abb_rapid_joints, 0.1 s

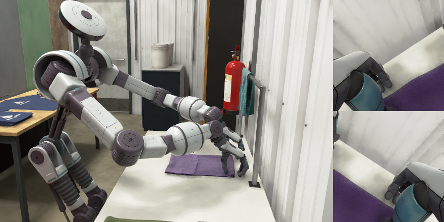R joints 75 26 -63 79 30 -66 49, 874 -75 822, 0 1 -100, 100 2 0, 43, tips 21 26 153, 30 89 155, 5 90 155. L joints 79 31 -68 79 34 -63 51, 878 133 821, 0 0 -100, -100 -1 0, 44, tips 21 -26 153, 30 -91 154, 6 -90 155. Torso joints 489. Base. Camera 739 -1475 1502, -14 96 -26, 99 15 0
T_ROB_R: MoveAbsJ [75.3,25.7,-62.5,79.2,29.6,-65.9,49.1], vmax, fine, tool0;
T_ROB_R: g_MoveTo 43.3;
T_ROB_R: Set_thumb [21.2,25.7,153.2];
T_ROB_R: Set_index [30.2,89.2,154.7];
T_ROB_R: Set_middle [5.5,89.6,154.7];
T_ROB_L: MoveAbsJ [78.9,31.2,-68.3,79.5,34.3,-63.0,51.5], vmax, fine, tool0;
T_ROB_L: g_MoveTo 44.5;
T_ROB_L: Set_thumb [21.3,-25.6,153.2];
T_ROB_L: Set_index [30.1,-90.8,154.4];
T_ROB_L: Set_middle [5.6,-90.2,154.6];
Set_torso [489.5];
Set_base [0.0,0.0,0.0];

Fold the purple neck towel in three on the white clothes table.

T_ROB_R: MoveAbsJ [75.0,25.9,-62.5,79.7,29.2,-65.9,49.4], vmax, fine, tool0;
T_ROB_R: g_MoveTo 40.9;
T_ROB_R: Set_thumb [21.2,26.9,153.4];
T_ROB_R: Set_index [30.2,88.7,154.7];
T_ROB_R: Set_middle [5.5,89.0,154.0];
T_ROB_L: MoveAbsJ [78.7,31.4,-68.3,79.8,34.0,-62.9,51.7], vmax, fine, tool0;
T_ROB_L: g_MoveTo 37.2;
T_ROB_L: Set_thumb [21.3,-28.6,153.2];
T_ROB_L: Set_index [30.1,-88.8,154.4];
T_ROB_L: Set_middle [5.6,-87.2,154.6];
